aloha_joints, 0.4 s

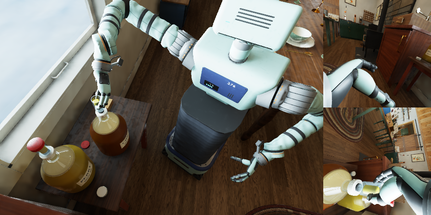R joints -39 108 66 121 111 -50 -14, 502 -324 978, 45 -24 -86, 50 87 2, 29, tips 12 18 104, 18 59 105, 3 61 105. L joints -39 43 -9 132 47 -2 48, 271 235 676, 34 -78 -53, -91 -42 3, 81, tips 13 10 103, 18 -89 104, 3 -89 105. Torso joints 130. Base. Camera 680 62 1485, -49 -31 -82, -59 80 5
[-0.688, 0.743, -0.160, 2.300, 0.817, -0.043, 0.831, 1.00, 0.013, 0.010, 0.103, 0.018, -0.089, 0.104, 0.003, -0.089, 0.105, -0.682, 1.878, 1.155, 2.106, 1.931, -0.880, -0.251, 0.36, 0.012, 0.018, 0.104, 0.018, 0.059, 0.105, 0.003, 0.061, 0.105, 0.130, 0.000, 0.000, 0.000]

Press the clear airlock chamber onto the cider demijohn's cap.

[-0.689, 0.743, -0.160, 2.300, 0.817, -0.043, 0.831, 1.00, 0.013, 0.010, 0.103, 0.018, -0.089, 0.104, 0.003, -0.089, 0.105, -0.687, 1.876, 1.145, 2.112, 1.916, -0.866, -0.252, 0.18, 0.014, 0.038, 0.099, 0.018, 0.048, 0.102, 0.003, 0.054, 0.103, 0.130, 0.000, 0.000, 0.000]
